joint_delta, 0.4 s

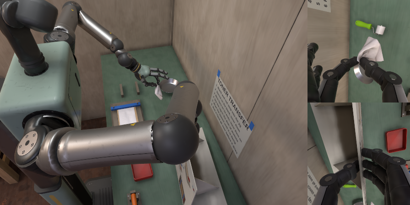R joints 116 23 -124 106 -60 16 -3, 510 -116 300, 1 1 -100, -99 11 -1, 0, tips 0 -2 144, 23 12 146, 0 12 146, -23 13 145. L joints 72 89 -105 131 -18 -33 101, 482 337 234, 66 -13 -74, -75 1 -67, 0, tips 0 10 145, 23 -78 145, 0 -6 149, -23 -77 145. Torso joints 907. Base. Camera 300 -576 1108, 12 66 -74, 98 -20 -2

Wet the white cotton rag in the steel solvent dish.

R480483477456521498476500t500527480i500488495m500488495r500489496 L500500500499501500499500t500483491i500500500m500527485r500500500 B500500500
